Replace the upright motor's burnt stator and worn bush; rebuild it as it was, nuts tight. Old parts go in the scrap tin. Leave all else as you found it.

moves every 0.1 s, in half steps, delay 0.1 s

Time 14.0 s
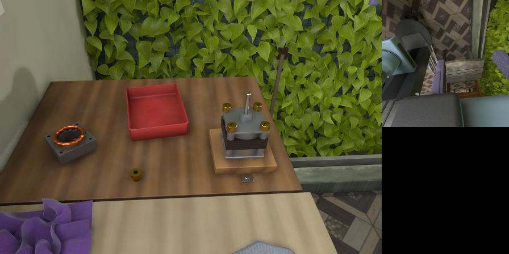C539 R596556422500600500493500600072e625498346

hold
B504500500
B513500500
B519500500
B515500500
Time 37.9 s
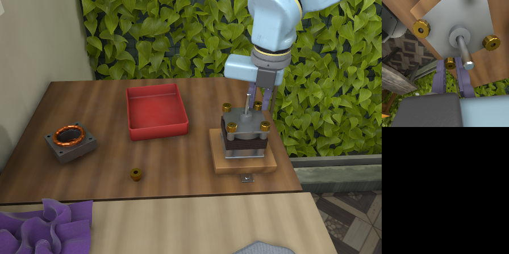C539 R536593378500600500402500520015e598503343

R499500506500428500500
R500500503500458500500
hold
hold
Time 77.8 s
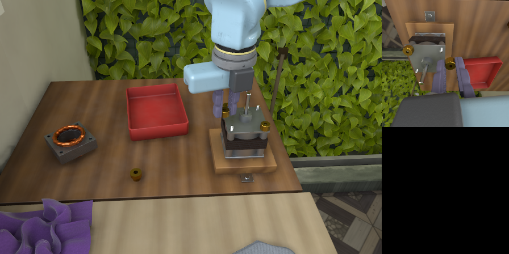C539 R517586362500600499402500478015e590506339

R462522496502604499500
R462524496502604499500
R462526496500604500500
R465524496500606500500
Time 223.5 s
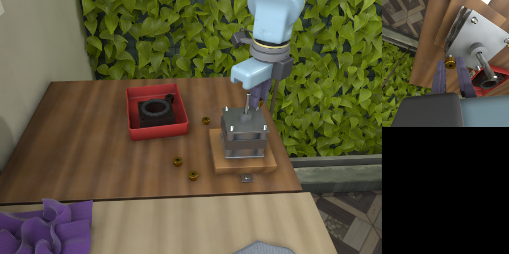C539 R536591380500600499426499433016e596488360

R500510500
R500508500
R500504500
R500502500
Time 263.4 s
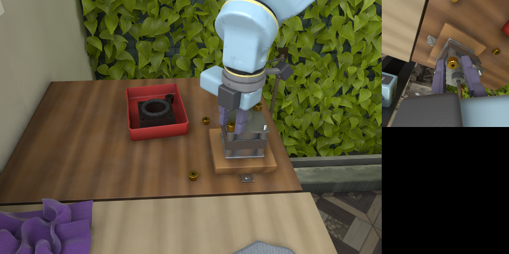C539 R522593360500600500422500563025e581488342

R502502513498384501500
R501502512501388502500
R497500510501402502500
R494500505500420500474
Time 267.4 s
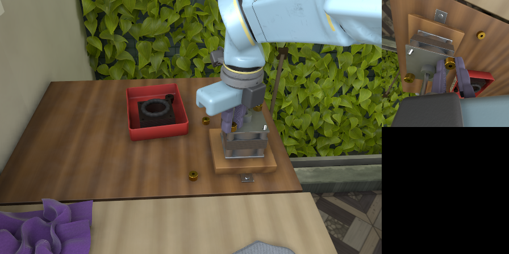C539 R521594363500600499417499444015e552515293

R500500500500500500510
hold
R500500500499498498500
R501500504499480498500
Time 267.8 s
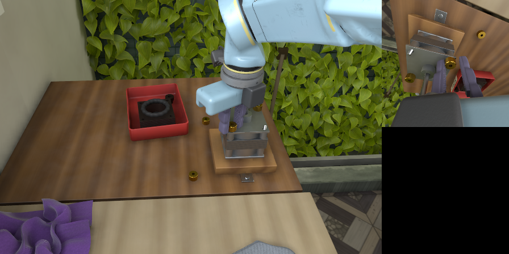C539 R522593363500600500417499445025e552515293

R500502507500452500500
R500502510500422500500
R496500508500398500500
R489500506500386500500
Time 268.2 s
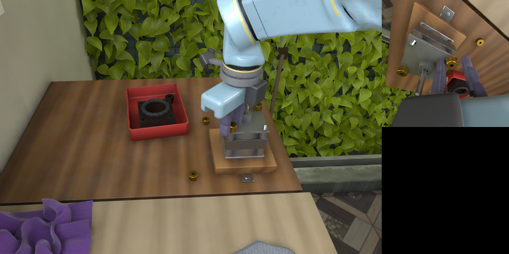C539 R521594364500600500440500420025e554511297

R487500502500382500500
R487500500498382501500
R489498498498384501500
R491500494500382500500
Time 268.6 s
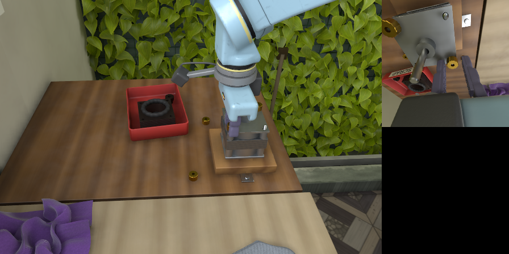C539 R519594365500600499522499402025e560502307

R491500492500382500500
R492500489500382500500
R494500489500384500500
R498500487498384501500
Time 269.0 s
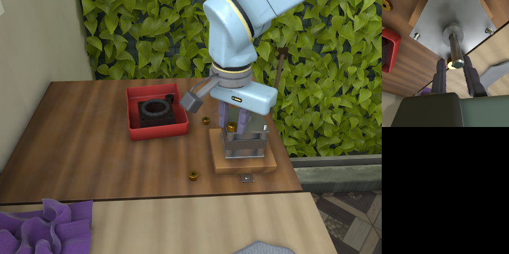C539 R517594363500600500590500456025e565497316

R502498489498382501500
R503498488500382500500
R504500489500384500500
R507502490500384500500
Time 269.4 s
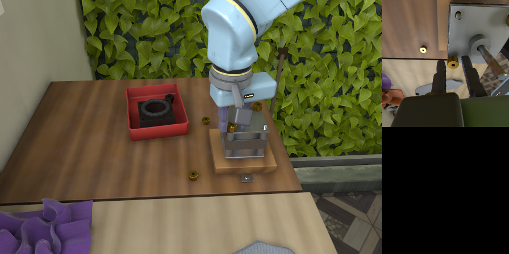C539 R517593360500600499591500541025e570493324

R511500492501382502500
R511498494501382502500
R513500498500382500500
R513500500500382500500
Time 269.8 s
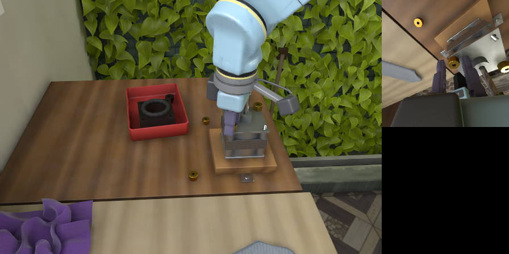C539 R519593359500600500526500597025e575490331

R512500503498382501500
R512500506498384501500
R510500507500382500500
R507500510500382500500
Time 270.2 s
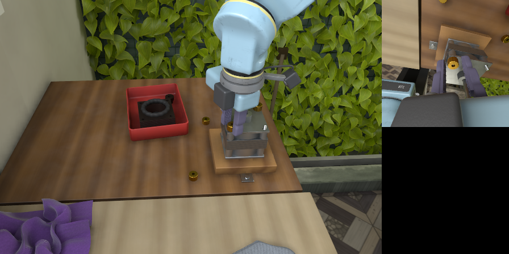C539 R521593359500600499442501581025e580489340

R506502511500382500500
R504500512498384501500
R501500512498386501500
R497500512498400501500
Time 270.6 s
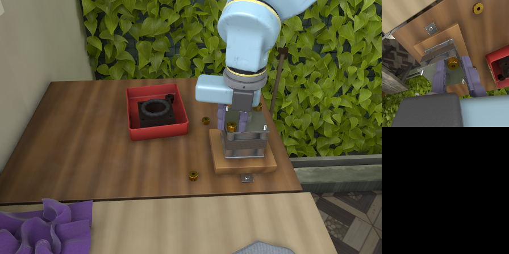C539 R523593361500600499400500505025e584489349

R493500508501414502500
R494500502500442500474
R494500499500474500500
R496500498500510500500
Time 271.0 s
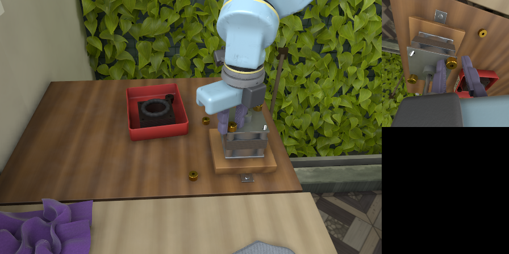C539 R522593363500600500416500445025e585491355

R499500496500544500500
R501500494500574500500
R501500492500596500500
R501500492500610500500
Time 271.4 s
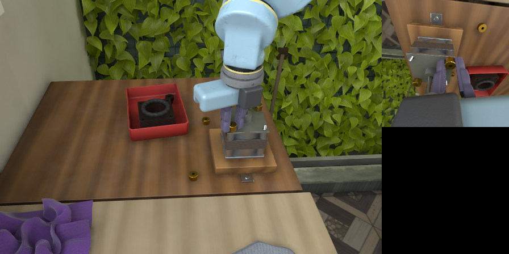C539 R522593363500600500404500471015e584491352

R498500491500616500500
R497500492499618498500
R494500492499616498500
R492500493500616497500
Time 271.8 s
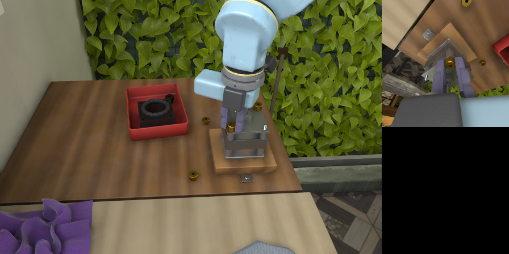C539 R521593361500600499415500553015e581489344

R494500495502616499500
R492500496502618499500
R492500499500618500500e476506455
R492500499499616498500
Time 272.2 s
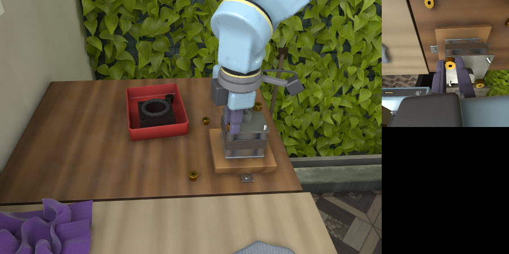C539 R520593360500600500487500599015e577489336

R491500502499618498500
R492500503499620498500
R494500505500616500500
R495500506500616500500
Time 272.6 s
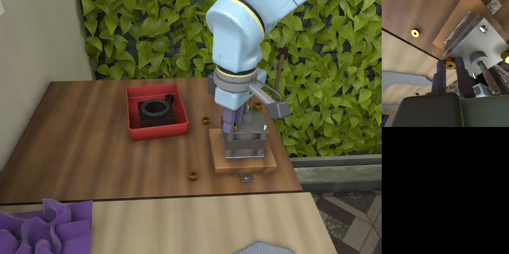C539 R518594360500600499569501572015e572491327

R498500507499618498500
R498500507499618498500
R500500507500618497500
R502500506502618499500
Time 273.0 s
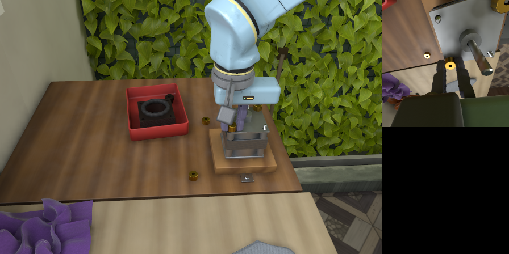C539 R518594362500600499600500493015e568494319

R504500505500616500500
R505500504500616500500
R505500504500618500500
R507500502500618500500
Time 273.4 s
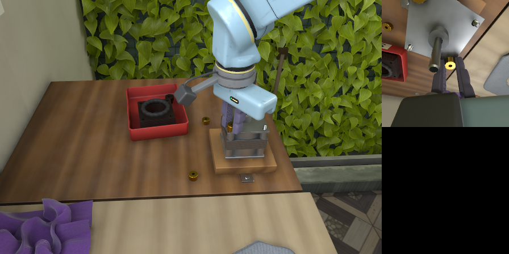C539 R519594363500600500558500418015e562499310

R507500500500618500500
R507500500500616500500
R508500497500618500500
R506500495500608500500
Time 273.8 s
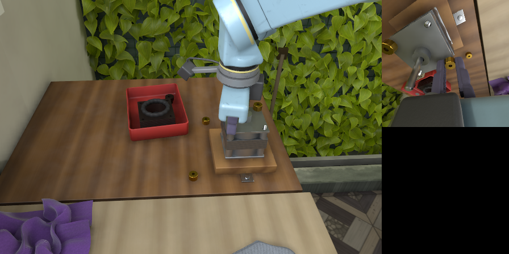C539 R520594364500600500473500404015e557506301

R504500495500588500500
R502500496500562500500
R500500497500530500500
hold
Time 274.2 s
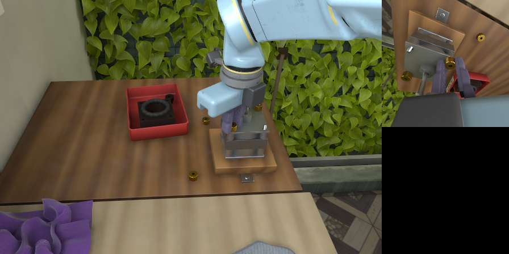C539 R521594363500600500419500441015e553514294

hold
R500500500500498500510
R501500502500494500500
R501500504500470500500
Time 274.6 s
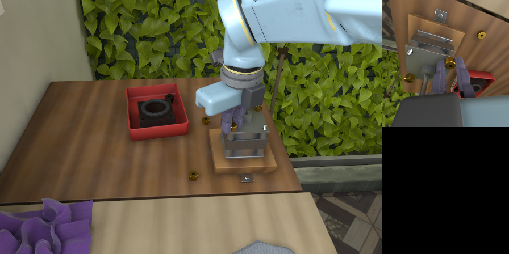C539 R521594363500600500417500444016e553515293

R502500509499440498500
R497500510499412498500
R493502508500392500500
R490500503498382501500
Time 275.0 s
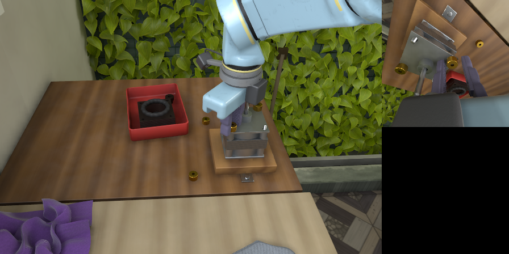C539 R521594364501600500446500416025e555510298

R488500501498382501500
R487500500500382500500
R489500496500382500500
R490500493500382500500
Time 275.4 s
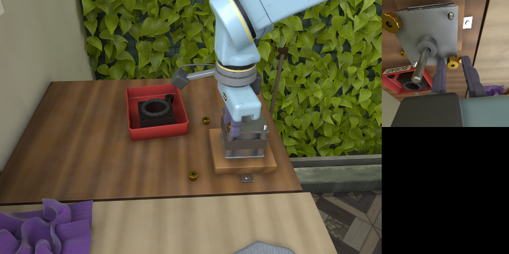C539 R519594365500600500531500405025e560501308

R491498492500382500500
R493498490498384501500
R496500488498384501500
R500500487500382500500
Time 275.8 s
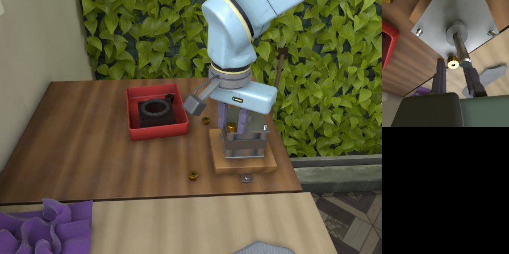C539 R517594363500600499593500464025e565496317

R502500486500382500500
R504500489500384500500
R506500491500384500500
R508500491500384500500
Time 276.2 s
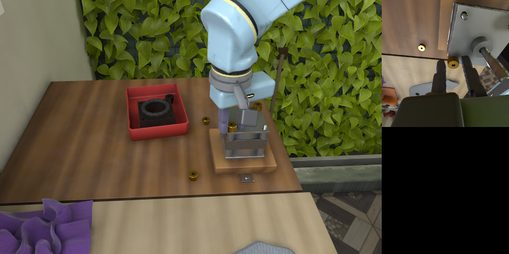C539 R517594360500600499587500549025e570492325

R511500494498382501500
R512500496498382501500
R513500498501384502500
R513500500501382502500
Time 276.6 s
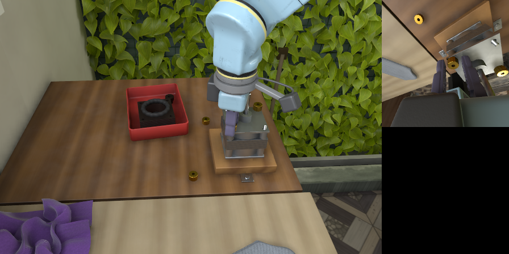C539 R519594359500600499517501599025e575490333

R512500503500382500500
R510500507500384500500
R509500508498384501500
R507500510498382501500
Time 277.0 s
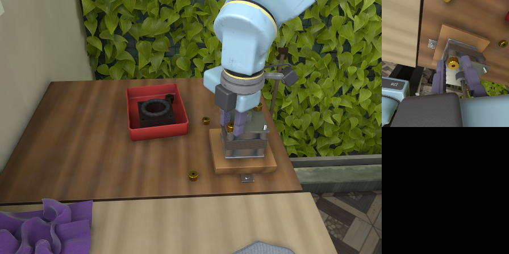C539 R522594359500600500434500575025e580489341

R506500511500382500500
R501500512500386500500
R500500513498390501500
R497500510498404501500
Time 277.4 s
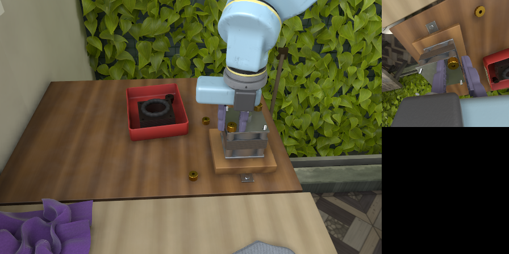C539 R523593362500600500400500497025e584490350

R494500505500424500474
R493502500500456500500
R494500499500486500500
R498498497500518500500
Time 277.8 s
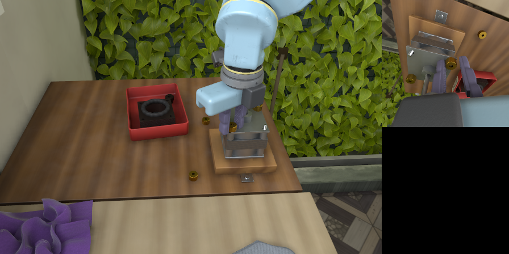C539 R522594363500600499417500444017e585492355

R500500497500544500500
R501500494500574500500
R500500493500598500500
R500500493500610500500
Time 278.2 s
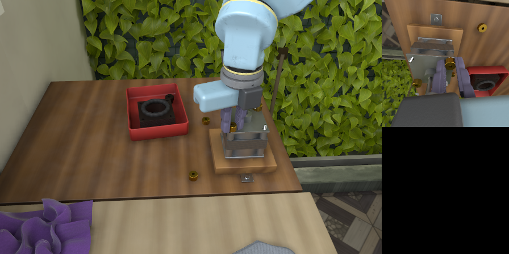C539 R522594362500600499404500472015e584491352

R498500491500616500500
R497500492502618499500
R495500494500618497500e478496451
R494500495499618498500
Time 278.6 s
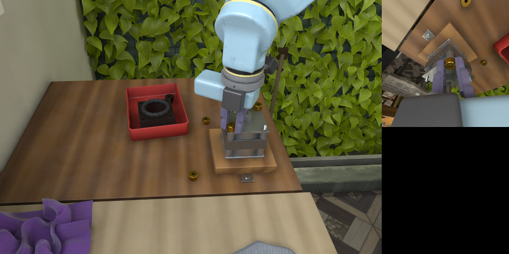C539 R521594361500600499416500555015e581489344

R494500495500618500500
R493500498500616497500
R492500499500616497500
R493500500499618498500
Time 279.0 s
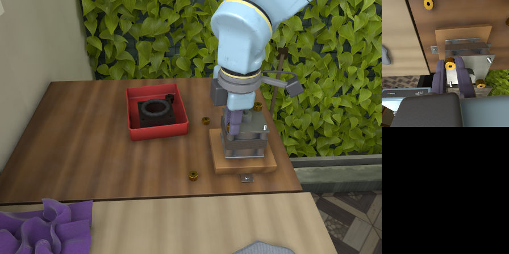C539 R520594360500600499489501599015e577489335

R494500502500618500500
R494500502500616500500
R495500504499618498500
R496500505499618498500
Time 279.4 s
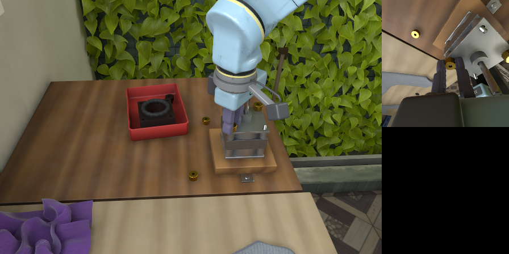C539 R518594361499600500570501571015e572491327

R498500507499618498500
R499500506499616498500
R504500505499616498500
R505500504499618498500
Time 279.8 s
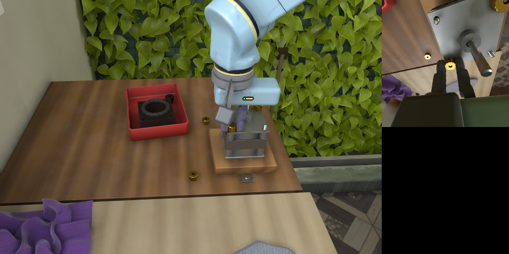C539 R518594362500600499600500490015e567494319

R507500500499618498500
R508500497499618498500
R508500494499618498500
R507500492499618498500
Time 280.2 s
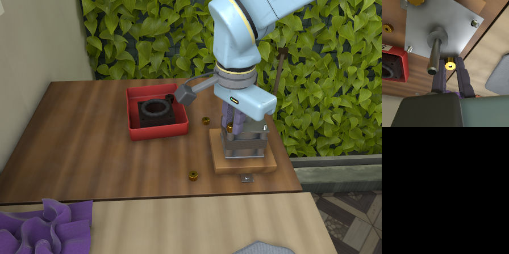C539 R519594364499600500555500417015e563499310

R506500491499616498500
R503500490499618498500
R502500489497618500500
R500500490498618501500
